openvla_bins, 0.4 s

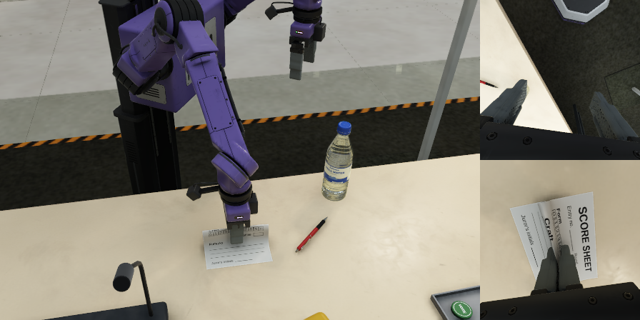R -9 172 1054, 1 78 62, -15 -61 78, 7. L 160 -241 1189, 0 78 62, 42 -56 71, 94. Camera 821, 0 -78 -62

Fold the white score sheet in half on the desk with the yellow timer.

128 121 122 128 128 128 7 128 128 128 128 128 128 255
